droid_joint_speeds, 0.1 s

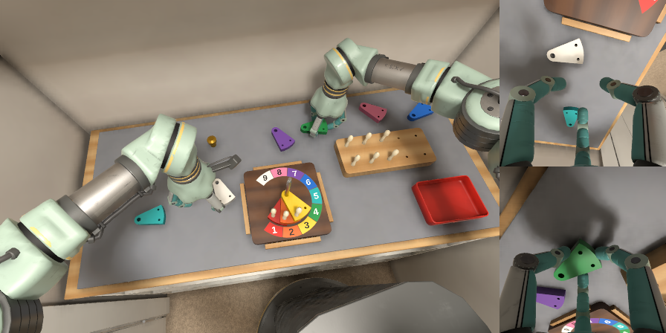R joints 93 14 -115 48 -95 87 -3, 655 -154 27, 1 4 -100, -99 -13 -1, 41, tips 0 -28 146, 24 14 146, -25 15 146. L joints 109 40 -113 99 -105 92 -120, 512 223 118, 0 0 -100, -84 -54 0, 55, tips 0 36 146, 31 -18 146, -31 -18 146. Torso joints 299. Base. Camera 284 151 683, 43 -9 -90, -30 -95 -5

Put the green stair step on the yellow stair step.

[0.22, 0.06, -0.01, 0.23, 0.00, 0.14, 0.08, 0.82, 0.000, 0.000, 0.000, 0.000, 0.000, 0.000, 0.000, 0.000, 0.000, 0.00, 0.00, 0.00, 0.01, 0.00, 0.00, 0.00, 0.61, 0.000, 0.000, 0.000, 0.000, 0.000, 0.000, 0.000, 0.000, 0.000, 0.000, 0.000, 0.000, 0.00]
